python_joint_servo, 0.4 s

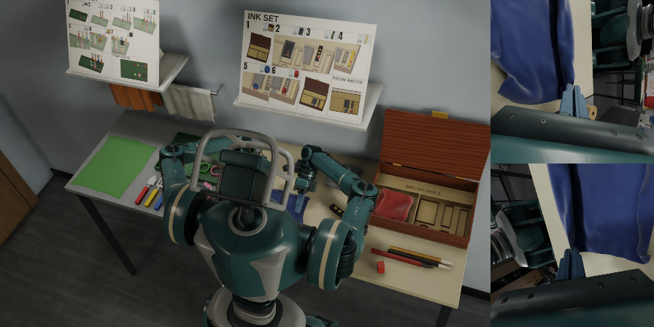R joints 67 3 -87 56 107 -103 -36, 375 14 49, -70 6 -71, 71 5 -70, 2. L joints 71 42 -96 74 121 -99 -70, 374 223 52, -70 -28 -65, -71 28 64, 2. Torso joints 429. Base. Camera -568 -419 1512, 56 36 -75, 39 -91 -15
right.servo_j([1.163, 0.054, -1.512, 0.983, 1.875, -1.791, -0.632])
right.gripper.move(0.002)
left.servo_j([1.239, 0.731, -1.677, 1.287, 2.104, -1.721, -1.229])
left.gripper.move(0.002)
torso.move(0.429)
base.move(0.000, 0.000, 0.000)

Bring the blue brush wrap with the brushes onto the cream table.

right.servo_j([1.167, 0.085, -1.528, 1.049, 1.804, -1.701, -0.620])
right.gripper.move(0.005)
left.servo_j([1.246, 0.764, -1.694, 1.328, 2.069, -1.598, -1.232])
left.gripper.move(0.000)
